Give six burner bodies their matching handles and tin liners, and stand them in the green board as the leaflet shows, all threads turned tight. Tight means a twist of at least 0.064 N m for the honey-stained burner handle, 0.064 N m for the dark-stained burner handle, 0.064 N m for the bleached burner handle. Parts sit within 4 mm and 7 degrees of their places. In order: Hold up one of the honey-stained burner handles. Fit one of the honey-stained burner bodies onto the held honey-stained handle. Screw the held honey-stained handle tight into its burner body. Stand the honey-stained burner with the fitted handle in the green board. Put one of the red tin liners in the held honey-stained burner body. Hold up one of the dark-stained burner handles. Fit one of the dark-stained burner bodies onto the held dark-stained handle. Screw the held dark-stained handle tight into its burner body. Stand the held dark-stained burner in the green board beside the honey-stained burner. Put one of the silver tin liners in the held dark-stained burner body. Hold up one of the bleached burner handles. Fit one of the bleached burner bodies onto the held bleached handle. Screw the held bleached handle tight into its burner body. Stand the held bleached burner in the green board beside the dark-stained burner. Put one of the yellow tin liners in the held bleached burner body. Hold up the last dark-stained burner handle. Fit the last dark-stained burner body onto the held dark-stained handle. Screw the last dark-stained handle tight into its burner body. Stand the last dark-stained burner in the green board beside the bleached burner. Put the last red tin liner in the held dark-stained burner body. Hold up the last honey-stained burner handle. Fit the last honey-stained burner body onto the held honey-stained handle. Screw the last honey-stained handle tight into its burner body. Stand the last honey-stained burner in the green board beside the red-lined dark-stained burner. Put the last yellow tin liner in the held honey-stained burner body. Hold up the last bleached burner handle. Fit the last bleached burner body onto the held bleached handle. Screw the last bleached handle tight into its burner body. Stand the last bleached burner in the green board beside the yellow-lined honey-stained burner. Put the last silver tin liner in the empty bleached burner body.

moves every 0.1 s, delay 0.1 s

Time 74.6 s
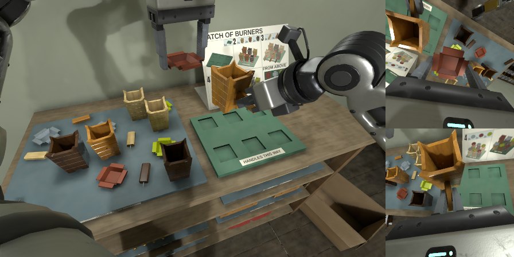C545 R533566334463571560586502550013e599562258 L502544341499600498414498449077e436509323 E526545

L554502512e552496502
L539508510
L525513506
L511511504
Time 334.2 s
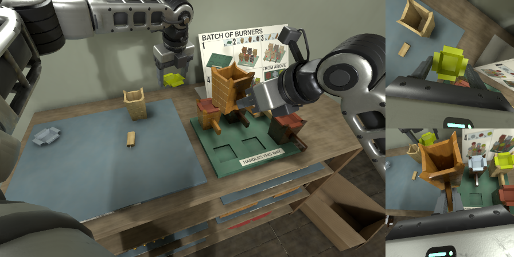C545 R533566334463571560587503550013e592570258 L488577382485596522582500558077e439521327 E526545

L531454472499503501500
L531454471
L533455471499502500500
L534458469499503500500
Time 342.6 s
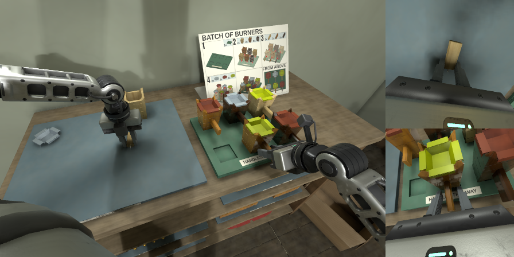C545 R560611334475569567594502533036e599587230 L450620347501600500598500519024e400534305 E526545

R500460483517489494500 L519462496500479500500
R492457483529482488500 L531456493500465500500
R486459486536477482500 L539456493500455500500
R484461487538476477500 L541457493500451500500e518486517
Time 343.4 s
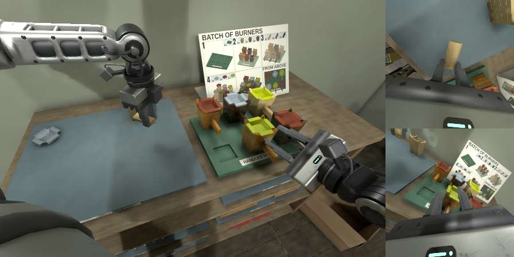C545 R553580322456522587554428545036e613578213 L475588343500600501532499595024e409526313 E526545

R482466489532492468500 L536463494500448499500
R482469495527495472500 L536463493500448499500e529478512
R485477499518498481500 L537464493500448500500e533476511
R492489501508499491500 L538465494500448500500e536475509
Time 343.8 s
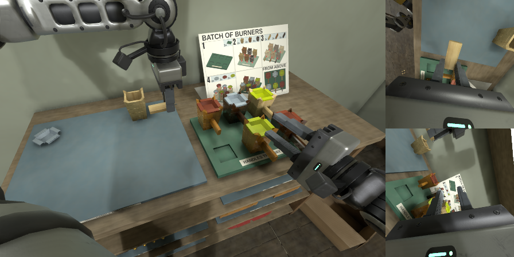C545 R545566318450503587508401508036e615576213 L490572340500600501458499591024e421518319 E526545

R499498501502500498500 L542467494500448500500e539475507
R501500500 L545470494501448500500e543475505
L550477494501449500500e548478503
R500500500 L556485495500449499500e554481500
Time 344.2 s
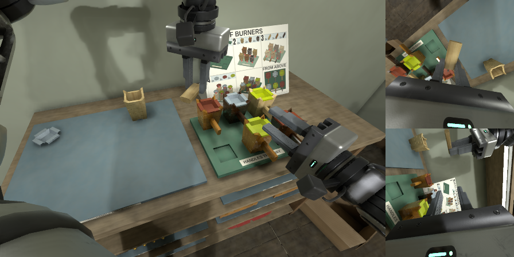C545 R543563318450500587500400500036e614576214 L508558337498600501407498536024e438507323 E526545

L555498494500451499500
L549512491501457500500
L535523489501468500500
L520527489500480499500
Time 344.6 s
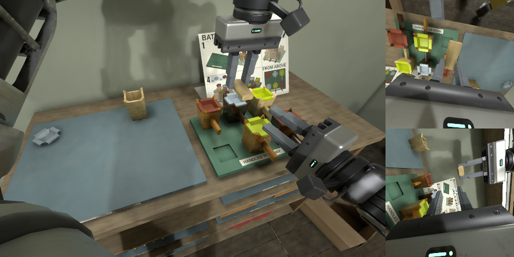C545 R543563318450500587500400500036e614576214 L530556334498600500405498467024e460501322 E526545

L508522492500490499500
L502511496
hold
hold
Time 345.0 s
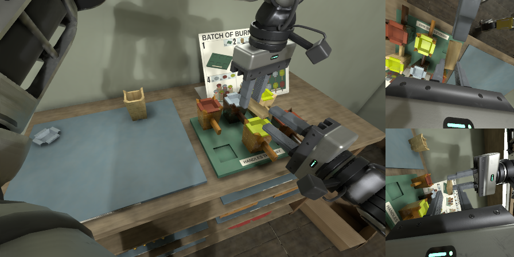C545 R543563318450500587500400500036e614576214 L536564331499600500413499450024e465503323 E526545

hold
R496500507501500500492
R492500514
R490500518501500500500
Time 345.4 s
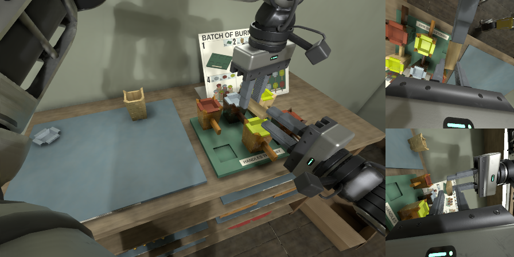C545 R542563320450500587500400500028e614577215 L536564331499600500413499450024e465504323 E526545

R490500518
R492500514
R495500509
R498500504
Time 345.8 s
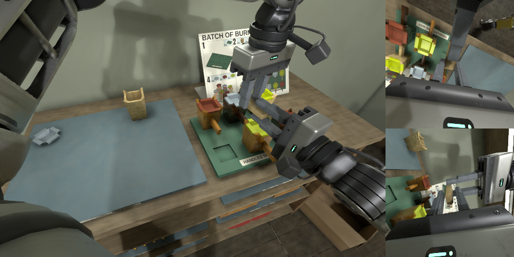C545 R539563327450499587500400499028e610579223 L536564331499600500413499450024e465503323 E526545

R499500501
hold
R500500500500500500472
hold
hold
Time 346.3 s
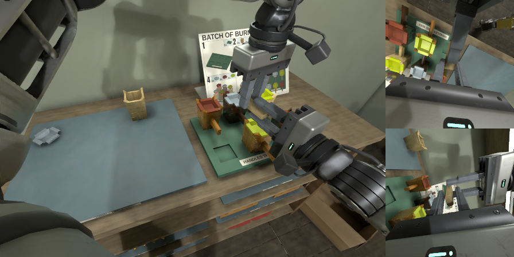C545 R538563327450499587500400499023e609579224 L536564331499600500413499450024e465503323 E526545

hold
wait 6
L500500500500500500520
hold
hold
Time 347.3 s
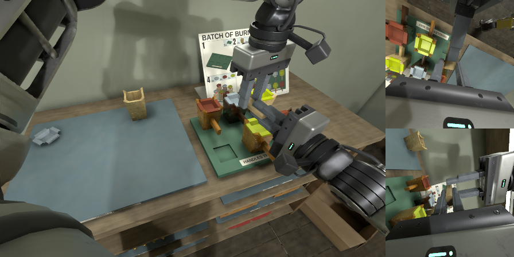C545 R538563327450499587500400499013e609579224 L536564331499600500413499450043e465503323 E526545

R500500499
L500494501500501500500
L499481501500503500500
L491474506500507500500
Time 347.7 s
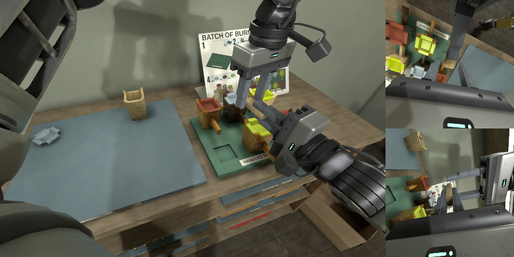C545 R538563327450499587500400499013e610579224 L536562331499600500413499451044e465503323 E526545

L478476514500513500500
R500500501505500492500 L464487523500519500540
R500500501513500478500 L455503528500524500540
R500500500519500467500 L450515531499527500535
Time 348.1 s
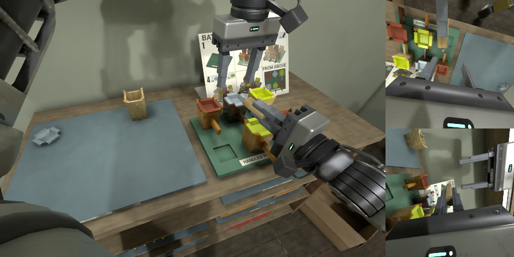C545 R538563327450499587486402490013e611578225 L522555340499600501403499476085e452503323 E526545

R500500500521500464500 L449520532499529500500
R499500500521500464500 L450521532500531500500
R500500501521501464500 L450522531500532500500e464516497
R500500501521501464500 L451522532500532500500
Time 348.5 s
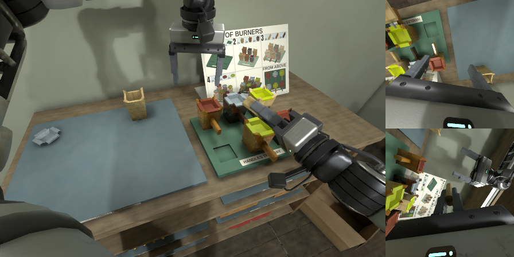C545 R538563327450499586438431463013e614572227 L501564353500600500402500521094e435511323 E526545

R500500500520500464500 L451522532500532500500
R500500500520500463500 L450522532501532500500
R500500500521500463500 L450521532501532500500
R499500500516500472500 L450521531500532500500
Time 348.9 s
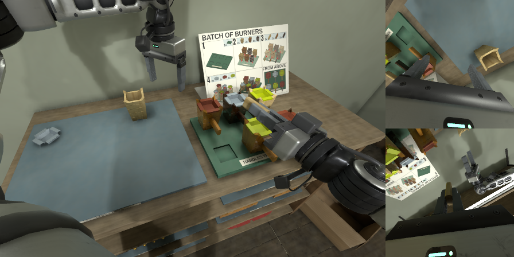C545 R538563327450500586416479451013e617566229 L482573365500600500419500558094e426517322 E526545

R500500500508500487500 L451521531500531500500
R500499500502500497500 L451522531500529500500
R500500500 L452522531500526500500e496509499
L457522527501522500500e500506502
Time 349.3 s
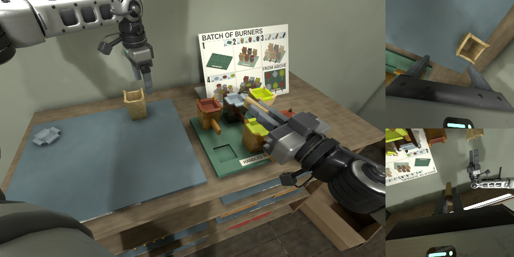C545 R538563327450499587413500450013e618563230 L461582378500600499451501587094e419523320 E526545

L467523521501517500500e502510503
L480519513501510501500e503509503
L492509506500504501500
hold
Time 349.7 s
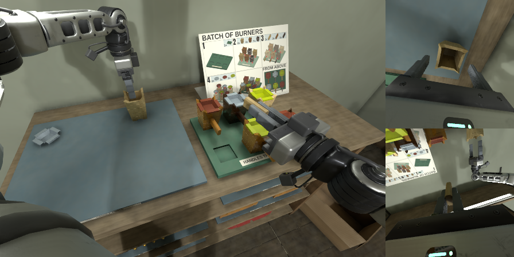C545 R538563327450500587413500450013e618563230 L448591386500600500470500595094e420527320 E526545

hold
L500500500
L501507500501500500500
L502519499
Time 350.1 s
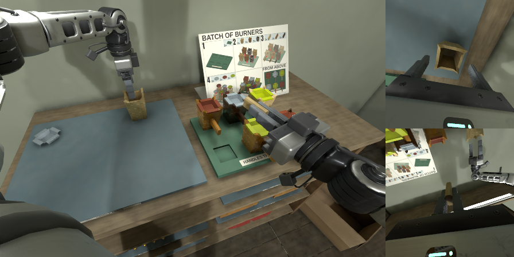C545 R538563327450500586414500450013e618563230 L448591386500600500470500595094e420527321 E526545

L502528498
L501530499
L501526500
L501518500
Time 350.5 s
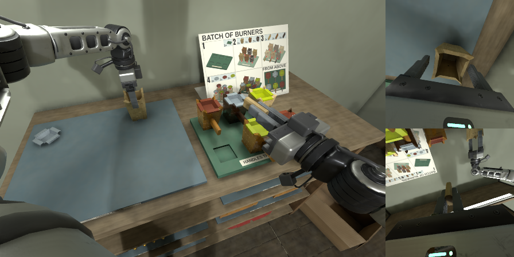C545 R538563327450500586414500450013e618563230 L449603386500600500470500596094e421532321 E526545

L500510500
L499504500
hold
hold
